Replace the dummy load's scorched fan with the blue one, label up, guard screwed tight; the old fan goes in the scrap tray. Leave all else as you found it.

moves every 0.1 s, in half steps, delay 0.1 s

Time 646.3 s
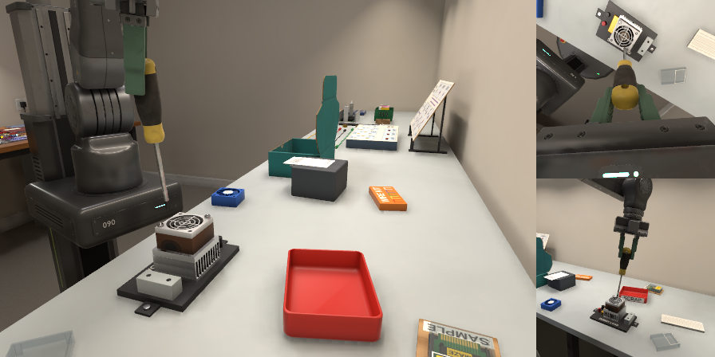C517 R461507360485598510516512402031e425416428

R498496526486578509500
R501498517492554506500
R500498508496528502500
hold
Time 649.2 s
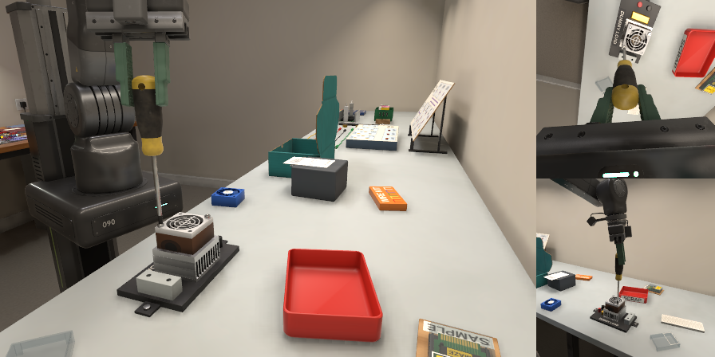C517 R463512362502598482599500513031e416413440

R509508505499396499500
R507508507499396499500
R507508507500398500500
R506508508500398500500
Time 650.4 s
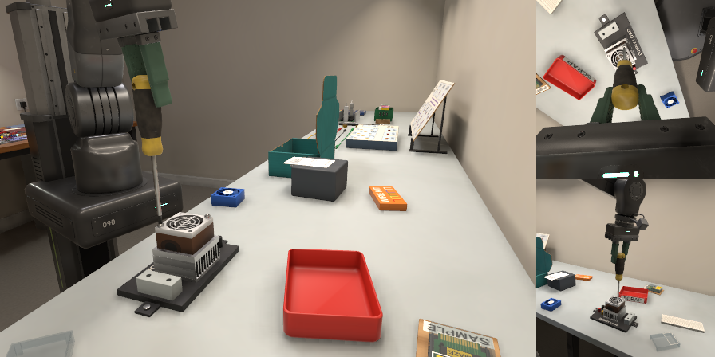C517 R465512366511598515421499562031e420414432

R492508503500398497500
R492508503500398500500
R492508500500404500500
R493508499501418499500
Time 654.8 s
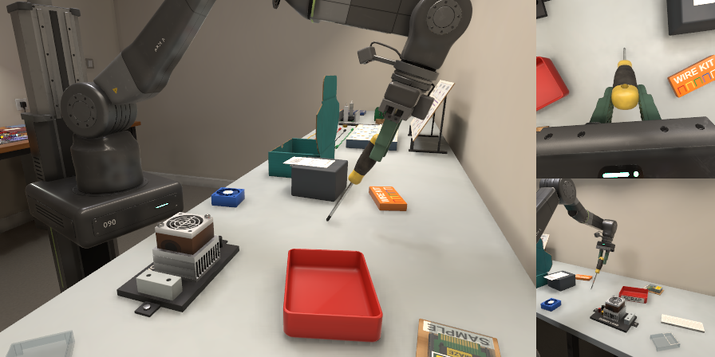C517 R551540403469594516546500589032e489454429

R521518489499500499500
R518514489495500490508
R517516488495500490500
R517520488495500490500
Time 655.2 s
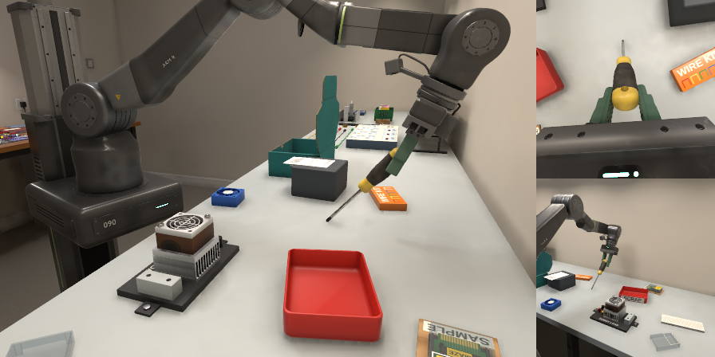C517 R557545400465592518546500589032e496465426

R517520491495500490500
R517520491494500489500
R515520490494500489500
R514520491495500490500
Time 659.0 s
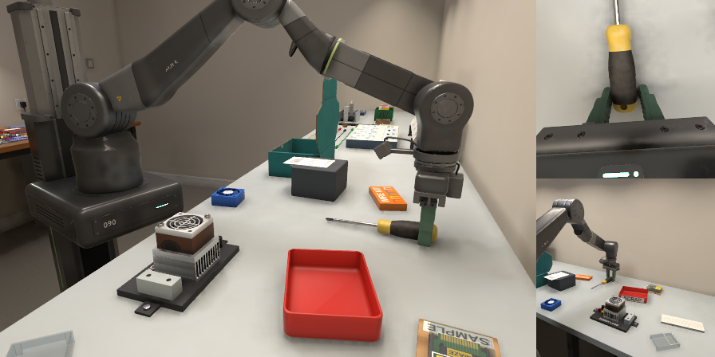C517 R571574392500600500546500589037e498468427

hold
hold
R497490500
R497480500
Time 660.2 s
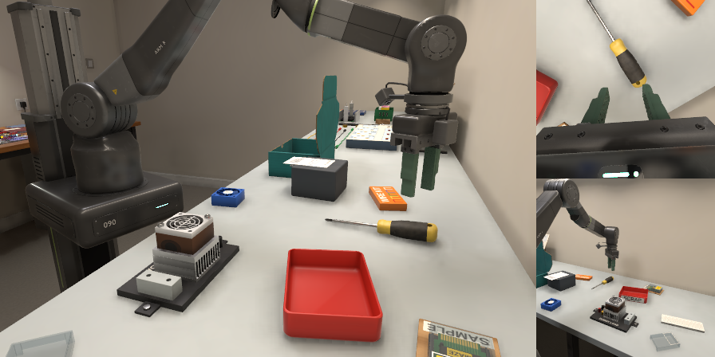C517 R562550390501600500587499550047e488453428

R389484476501602501500
R383492473500602500500
R382496474500602500500
R383496473500602500500
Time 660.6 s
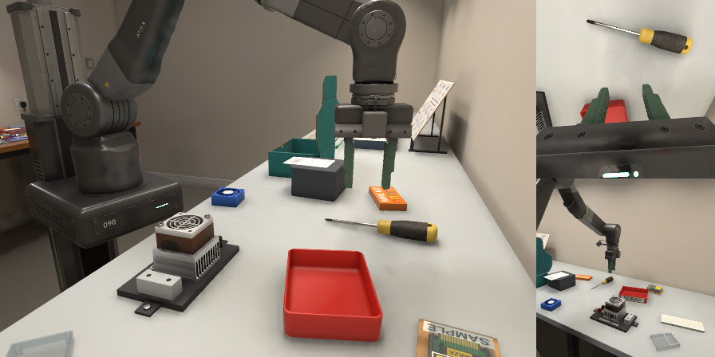C517 R538547385501600500597499475047e473439426

R382496472500602500500
R380496473501602501500
R382494474501600501500
R383494473499600501500
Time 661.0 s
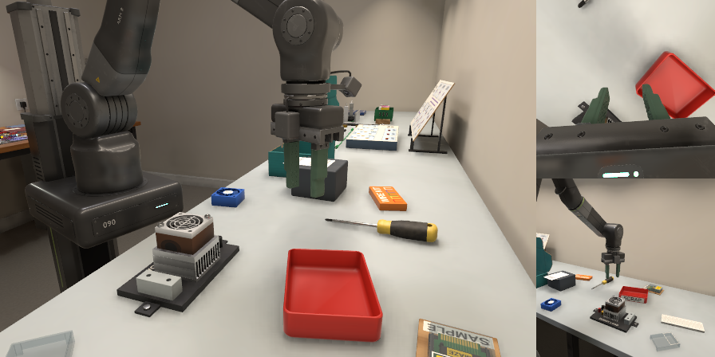C517 R512546379501600500551500414047e459429424

R384496474499600501500
R387498474500598500500
R403502478500584500500
R424508484501566501500
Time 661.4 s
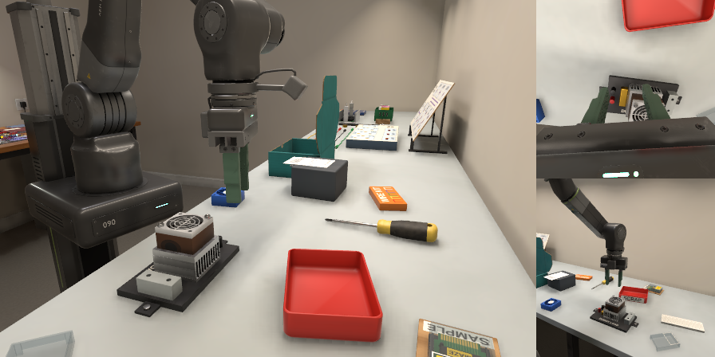C517 R487546373501600500479500402047e445423423

R453512492500540503500
R479510496499518501500
R492506500500508500500
R497502500500502500500
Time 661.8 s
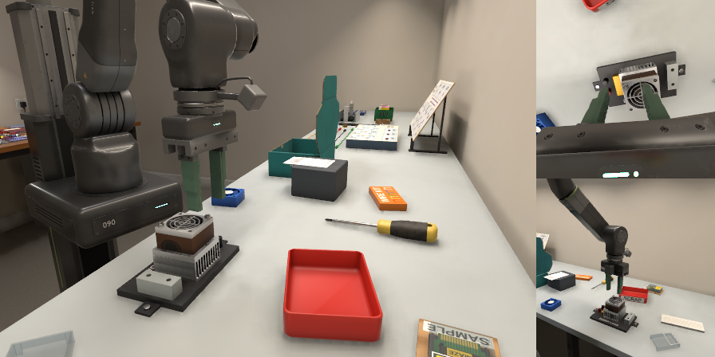C517 R478548371500600500454500411047e441421422

hold
hold
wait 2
R500498503
hold
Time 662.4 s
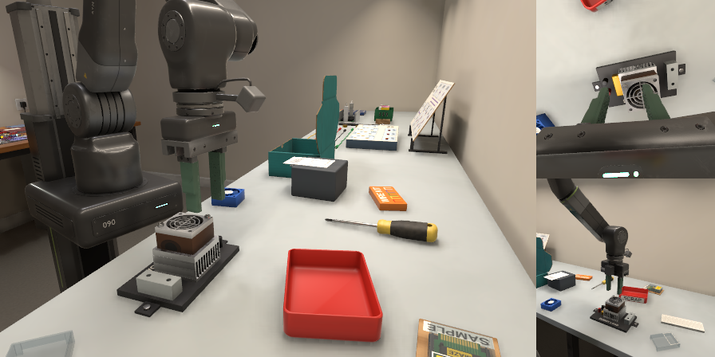C517 R478549371500600500454500411047e441422422

hold
hold
R499504501500500500469
R499508501
R499512501
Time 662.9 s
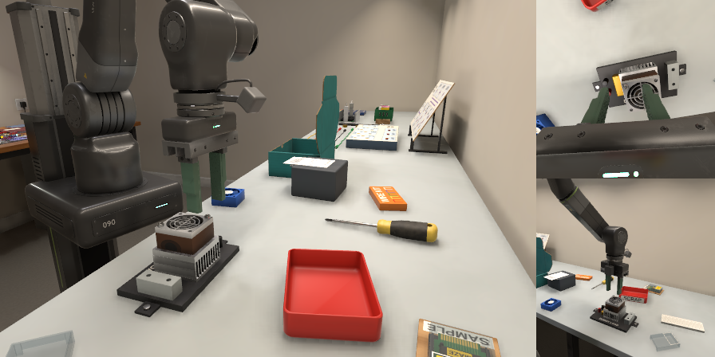C517 R478549371500600500454500411047e441422422

R497516503
R497516503
R499512501
R500508500
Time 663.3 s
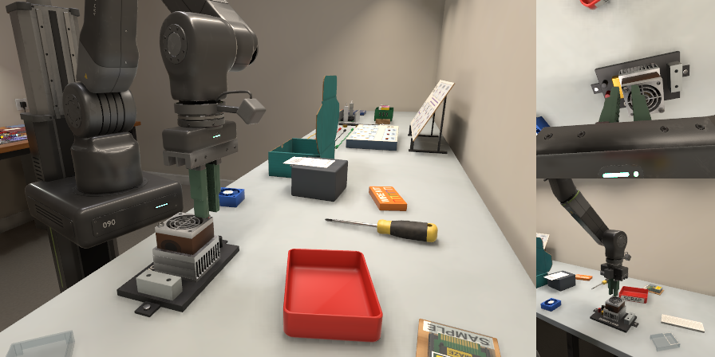C517 R478553371500600500454500411016e443423420

R497506500
hold
R499500501
R499500501500500500484
hold
R499498501
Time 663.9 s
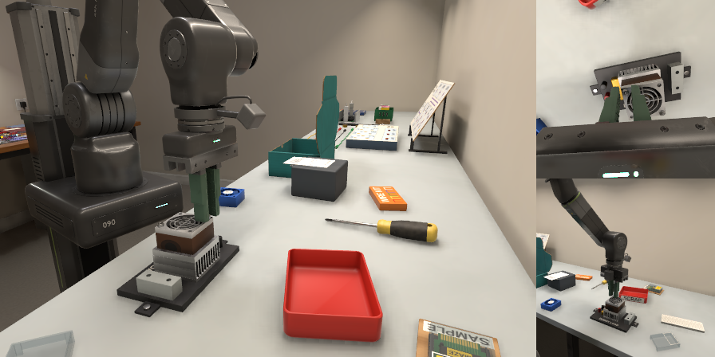C517 R478554371500600500454500411016e444423419

hold
hold
hold
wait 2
R499498501500450500500
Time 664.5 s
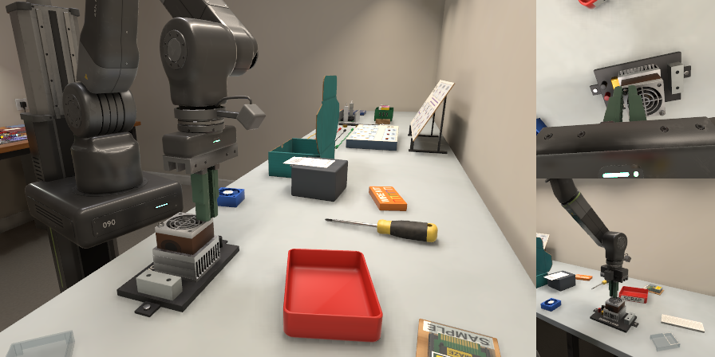C517 R478554371500600500454500411008e444423419

R499498501500400500500
R499498501500384500500
R499498501500382500500
R499498501500382500500
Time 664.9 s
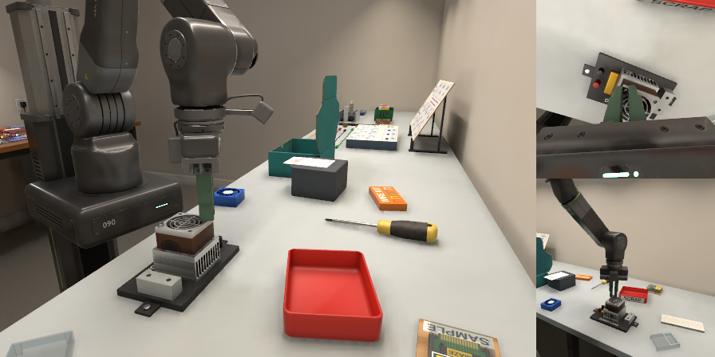C517 R478554371500600500522500403008e444423419

R499498501500382500500
R499498501500382500500
R499498501500382500500
R499498501500382500500
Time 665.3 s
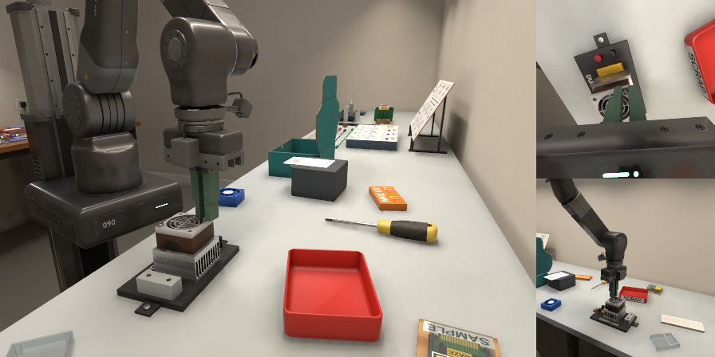C517 R478554371500600500590500457008e444423419

R499498501500382500500
R499498501500382500500
R499498501500382500500
R499498501500382500500
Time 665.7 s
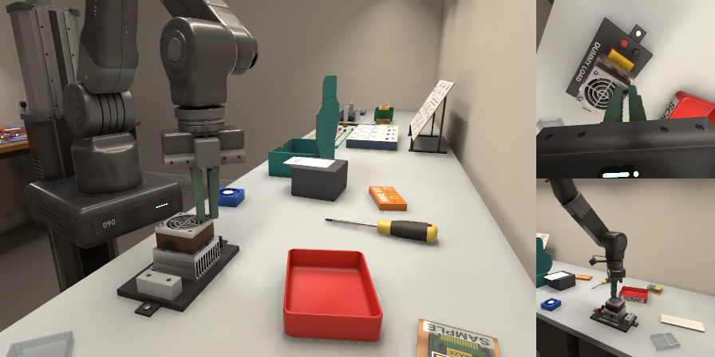C517 R478554371500600500590500544008e444423419

R499498501500384500500
R499498501500384500500
R499498501500382500500
R499500501500382500500
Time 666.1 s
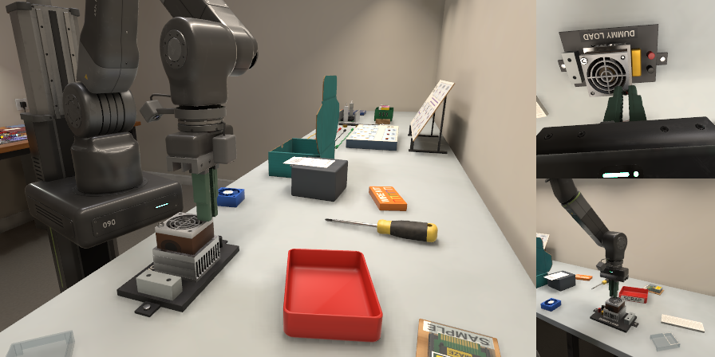C517 R478554371500600500522500597008e444423419

R499500501500382500500
R499500501500382500500
R499500501500382500500
R499500501500382500500
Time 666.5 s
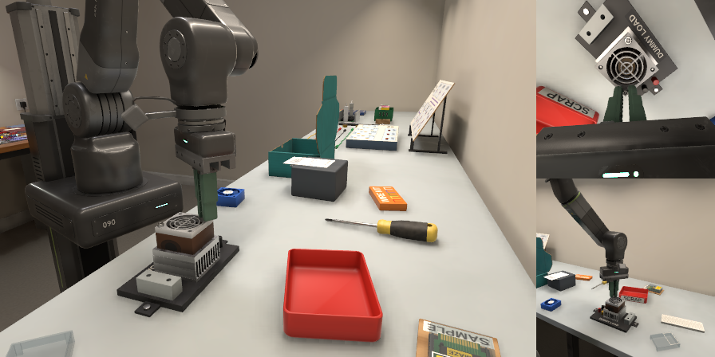C517 R478554371500600500438500578008e444423419

R499500501500382500500
R499500501500382500500
R499500501500382500500
R499500501500382500500
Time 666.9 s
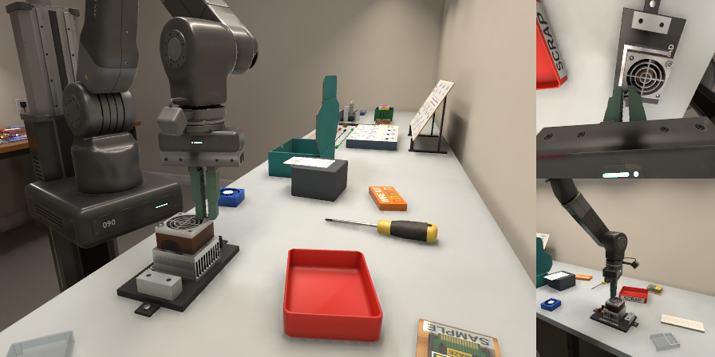C517 R478554371500600500400500500008e444423419

R499500501500390500510
R499500501500426500506
R499500501500468500500
R499500501500496500500
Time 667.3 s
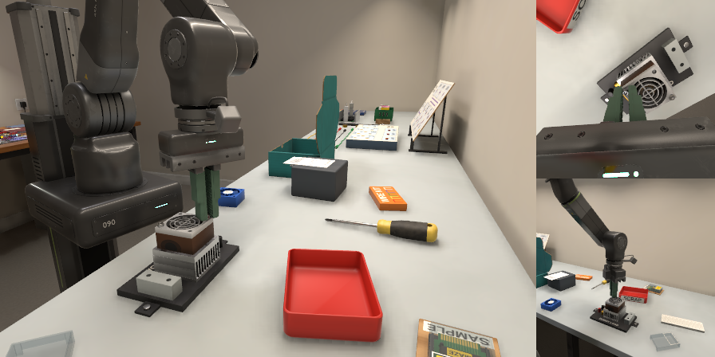C517 R478554371500600500422500438016e444423419

R500498500500516500500
R500498500499556499500
R499498501499596499500
R499498501500614500500
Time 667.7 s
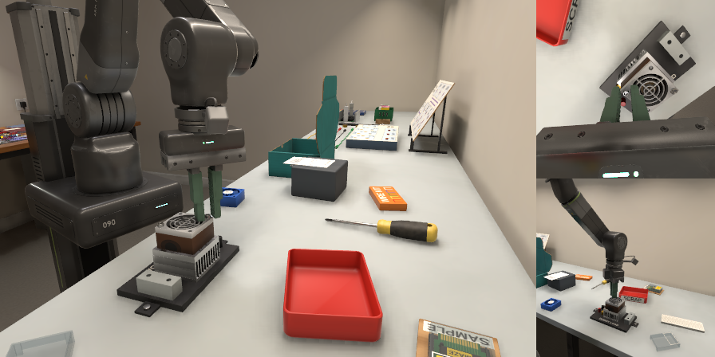C517 R478554371500600500407500463014e444423419

R499500501500616500500
R499500501500616500500
R499498501500616500500
R499498501500618500500
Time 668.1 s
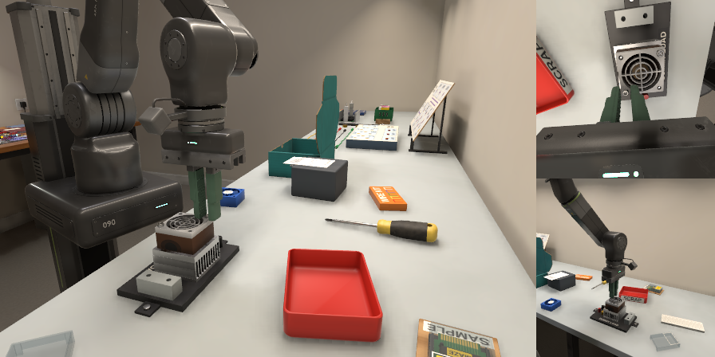C517 R478554371500600500412500548014e444423419

R499500501500618500500
R499500501500616500500
R499498501500616500500
R499498501500616500500
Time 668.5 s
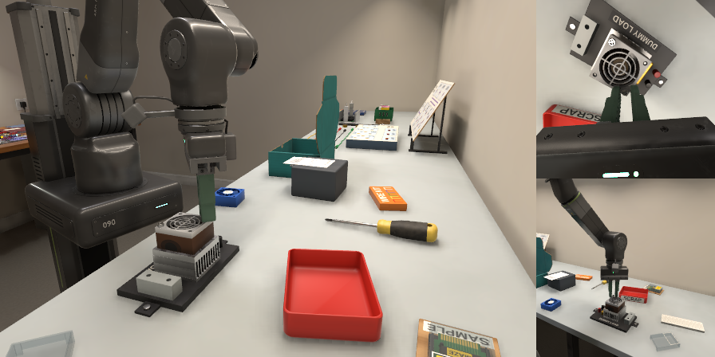C517 R478554371500600500482500598014e444423419

R499498501500616500500
R499500501500616500500
R500500500500618500500
R499500501500618500500
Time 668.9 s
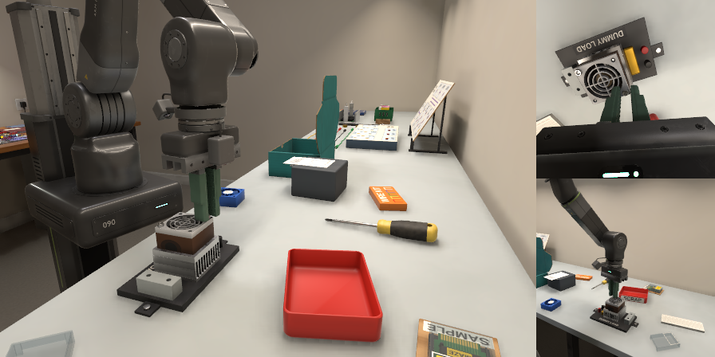C517 R478554371500600500565500576014e444423419

R499498501500616500500
R499498501500616500500
R499498501500616500500
R497500500500616500500
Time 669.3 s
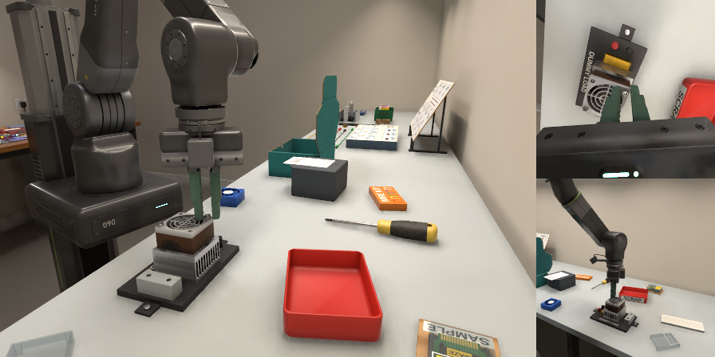C517 R478554371500600500600500497014e444423419

R497500500499618499500
R500498500499618499500
R500498503500616500500
R499500501500616500500
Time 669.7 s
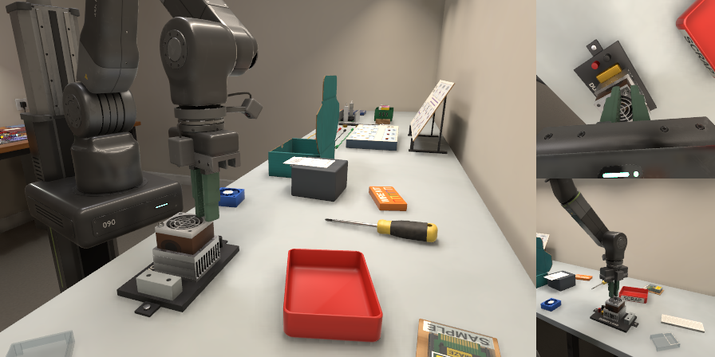C517 R478554371500600500561500421014e444423419

R499500501500616500500
R499498501500616500500
R499498501500610500486
R499498501500574500500
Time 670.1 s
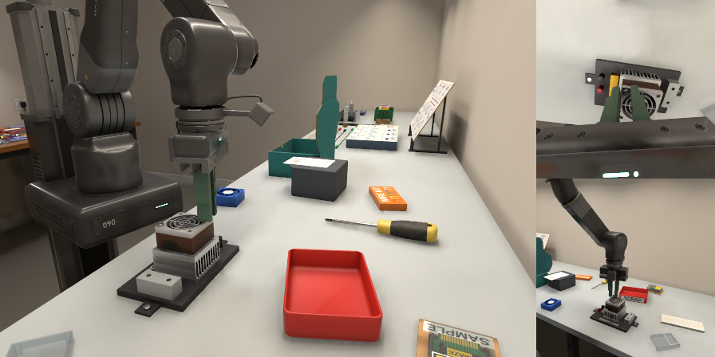C517 R478554371500600500478500402014e444423419

R499500501500534500500
hold
hold
R499500501500500500500
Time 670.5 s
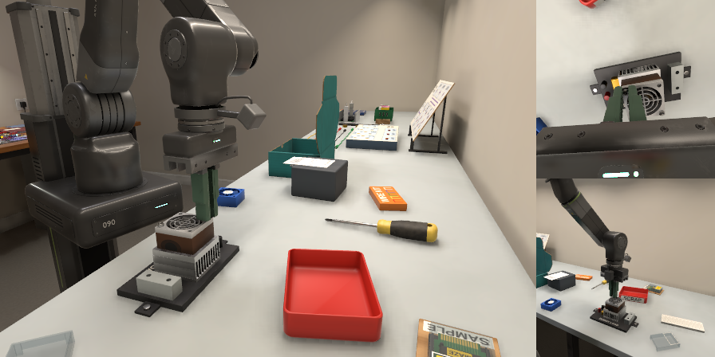C517 R478554371500600500454500411008e444423419

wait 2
R499500501500450500500
R499500501500400500500
R499500501500384500500
R499500501500384500500
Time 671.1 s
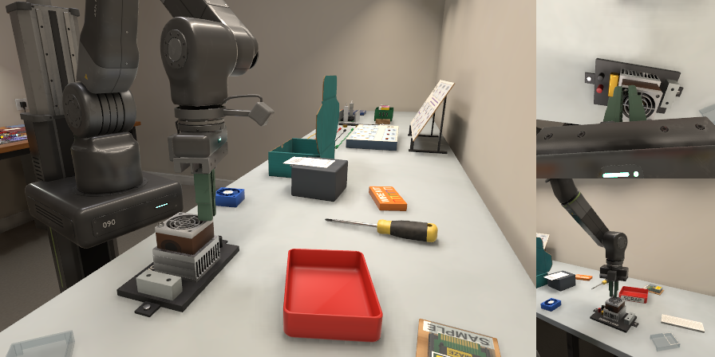C517 R478554371500600500501500400008e444423419

R499500501500382500500
R499500501500382500500
R499500501500382500500
R499500501501382499500
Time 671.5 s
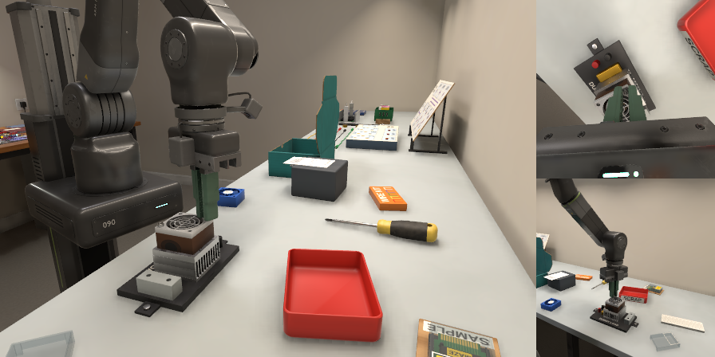C517 R478554371500600500578500438008e444423419

R499500501501382499500
R499500501500382500500
R499500501500382500500
R499500501500382500500
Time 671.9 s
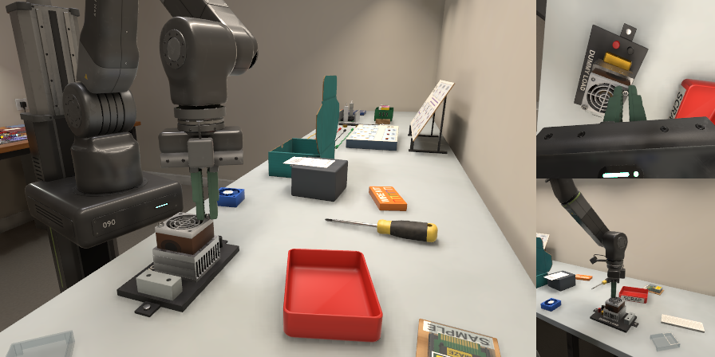C517 R478554371500600500597500523008e444423419

R499500501500382500500
R499500501500382500500
R499500501500384500500
R499500501500384500500
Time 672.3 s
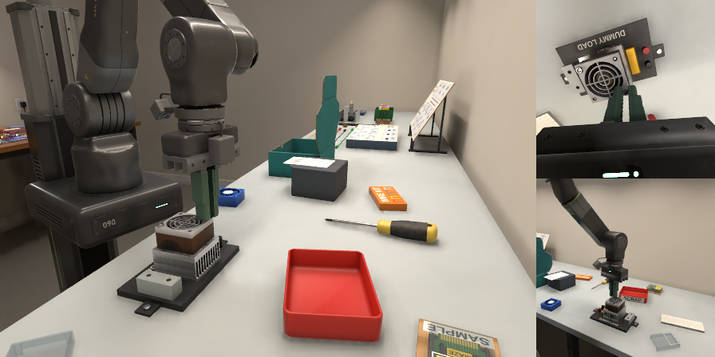C517 R478554371500600500543500590008e444423419

R499500501500382500500
R499500501500382500500
R499500501500382500500
R499500501500382500500
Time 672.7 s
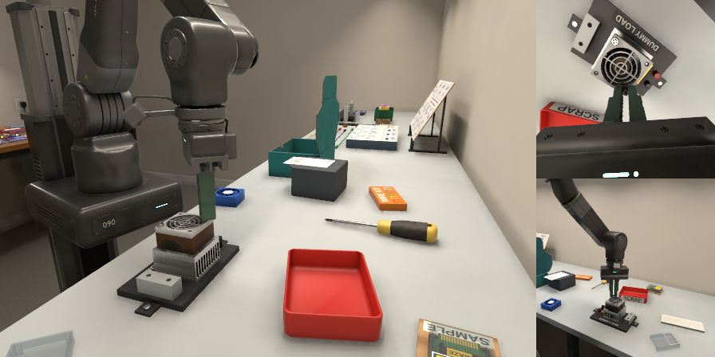C517 R478554371500600500457500590008e444423419

R499500501500382500500
R499500501500382500500
R499500501500382500500
R499500501500382500500
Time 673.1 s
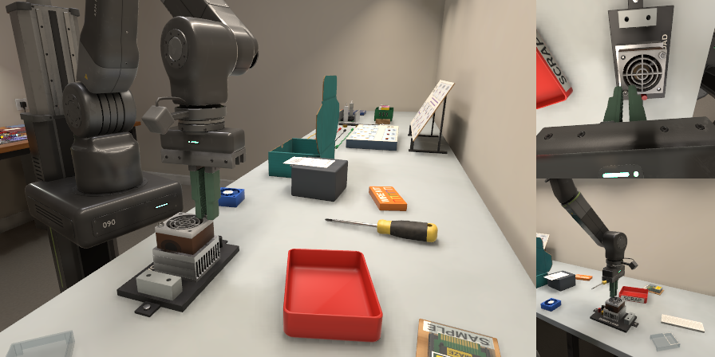C517 R478554371500600500402500522008e444423419

R499500501500382500500
R499500501500390500510
R499500501500426500506
R499500501500468500500
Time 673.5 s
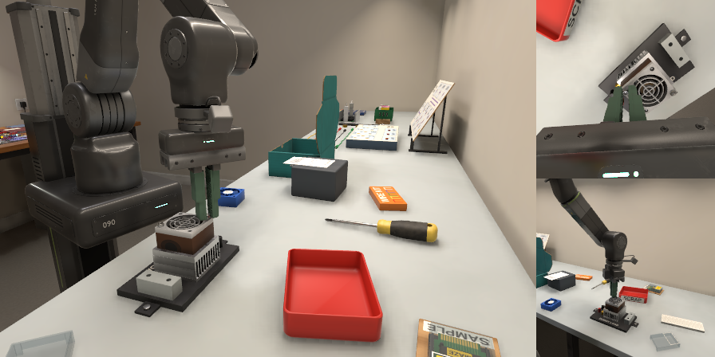C517 R478554371500600500418500443008e444423419

R499500501500496500500
R500500500500516500500
R500500500500556500500
R499498501500596500500
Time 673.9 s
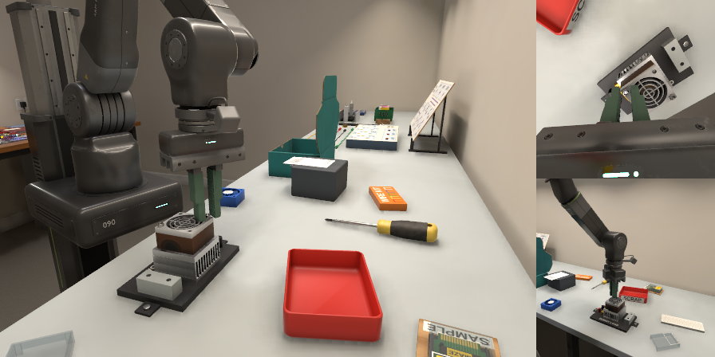C517 R478554371500600500416500446014e444423419

R499498501500614500500
R499498501500616500500
R499500501500616500500
R499500501500618500500
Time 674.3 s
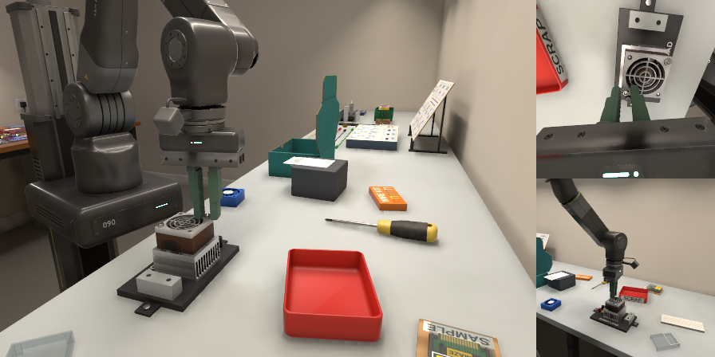C517 R478554371500600500404500527014e444423419

R499498501500618500500
R499498501500616500500
R499500501500616500500
R499500501500616500500
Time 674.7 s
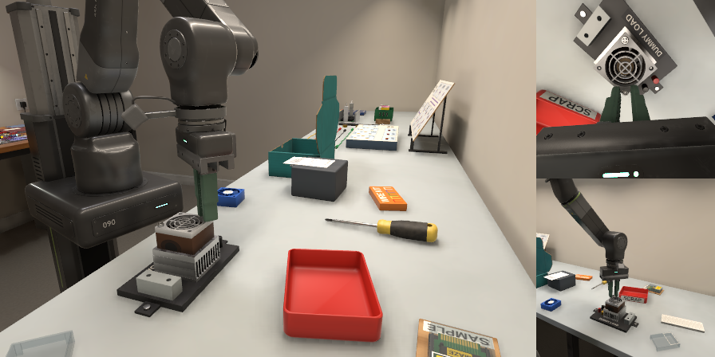C517 R478554371500600500461500592014e444423419

R499498501500616500500
R499498501500616500500
R499500501500618500500
R500500500500618500500
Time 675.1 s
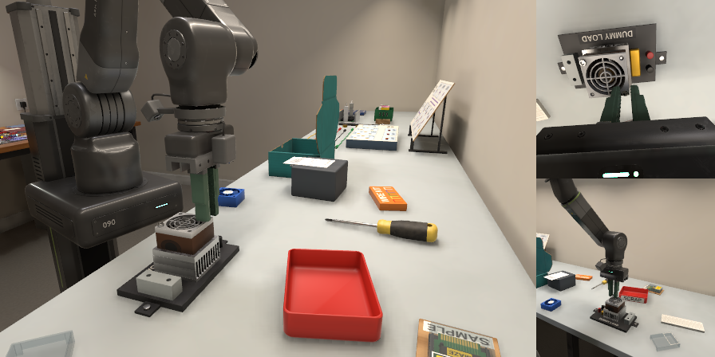C517 R478554371500600500547500589014e444423419

R500498500500616500500
R499498501500616500500
R499498501500616500500
R499500501500616500500
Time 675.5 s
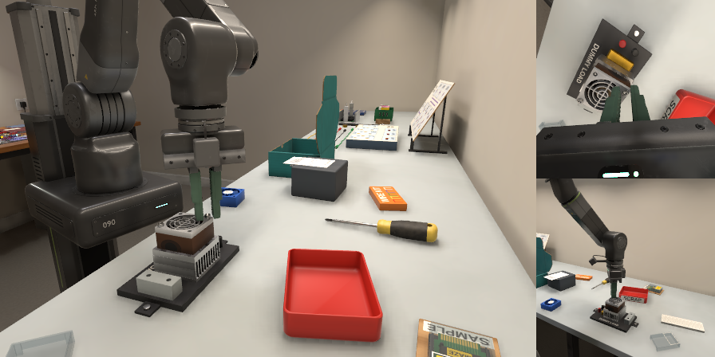C517 R478554371500600500598500520014e444423419

R499500501500616500500
R499498501500618500500
R499498501500618500500
R499498501500616500500
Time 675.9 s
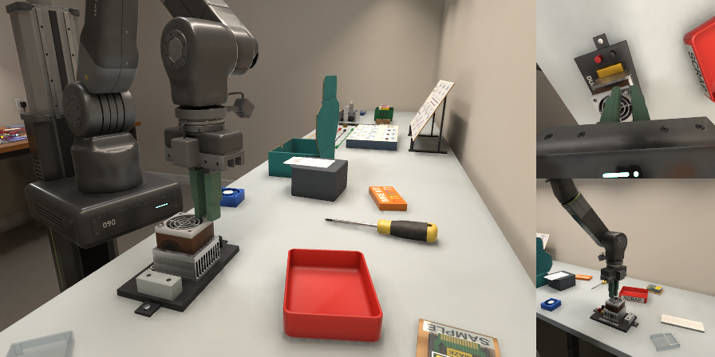C517 R478554371500600500577500436014e444423419

R497500500500616500500
R497500500500616500500
R499498501500616500500
R499498501500610500486
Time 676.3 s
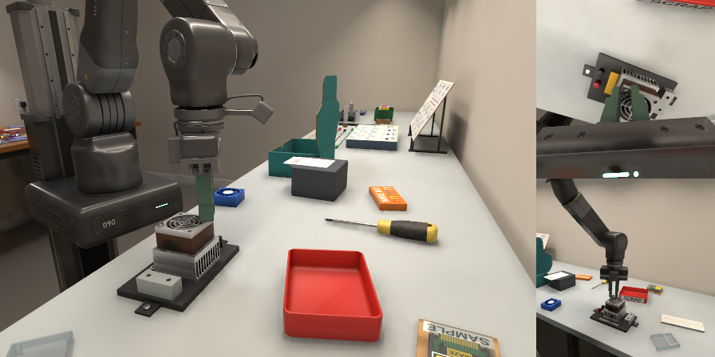C517 R478554371500600501499501400014e444423419

R499498501499574499500
R500500500497534500500
hold
R499500501500502500500
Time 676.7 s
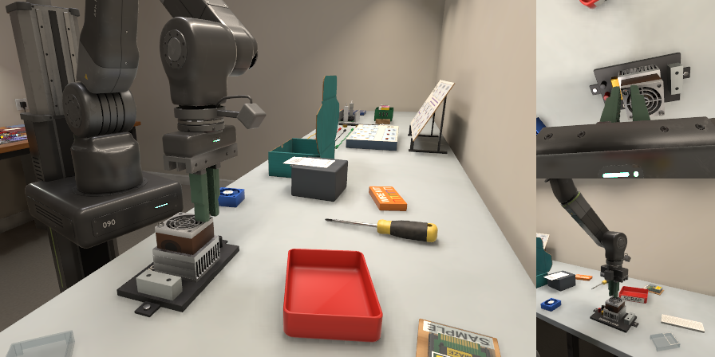C517 R478554371500600500454500411010e444423419

R499498501
hold
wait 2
R499498501500450500500
R499498501500400500500
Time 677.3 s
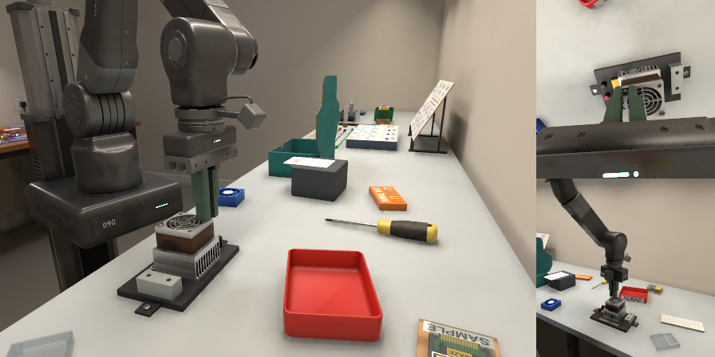C517 R478554371500600500459500409008e444423419

R499498501500384500500
R499498501500384500500
R499498501500382500500
R499498501500382500500
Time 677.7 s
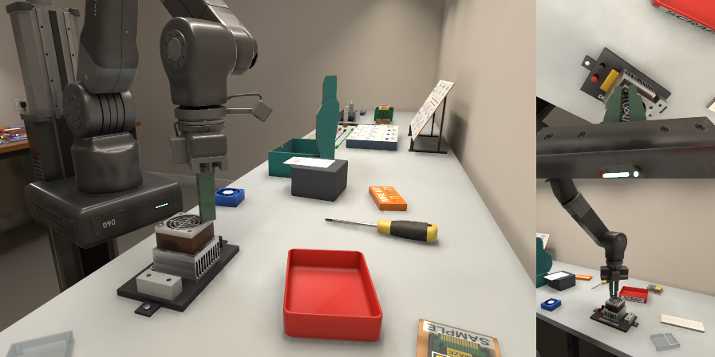C517 R478554371500600500544500410008e444423419

R499498501500382500500
R499498501500382500500
R499498501500382500500
R499498501500382500500
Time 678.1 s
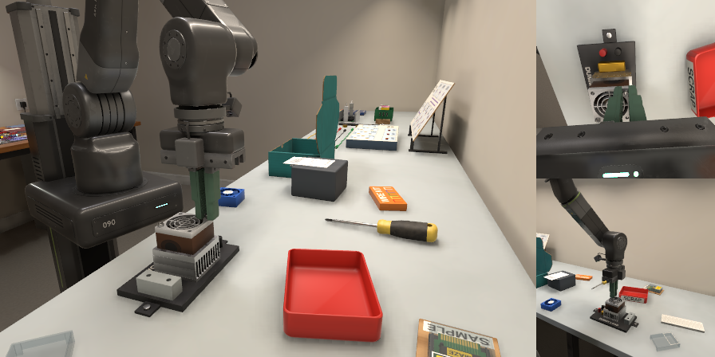C517 R478554371500600500598500478008e444423419

R499500501500382500500
R499500501500382500500
R499500501500382500500
R499500501500382500500
